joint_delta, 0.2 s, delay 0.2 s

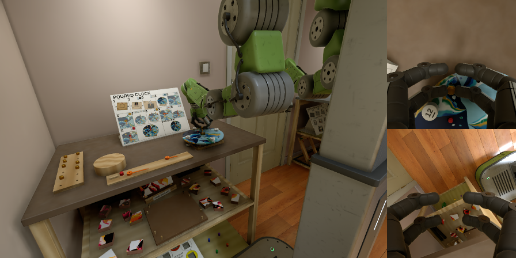R joints 37 -37 93 53 125 141 -62, 369 -416 925, 0 0 -100, -86 51 0, 30, tips 18 -23 131, 18 23 131, -18 23 131, -18 -23 131. L joints -10 -17 78 40 52 -102 69, 545 22 886, 19 -39 -90, -90 -44 0, 8, tips 19 11 130, 18 -12 131, -18 -12 131, -18 12 131. Torso joints 719. Base. Camera -230 537 1211, 81 -47 -34, -51 -86 -5

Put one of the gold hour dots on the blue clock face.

Rt500500500i500500500m500500500r500500500 L500500499500500500499515t500508500i500493500m500494497r500504498 B500500500
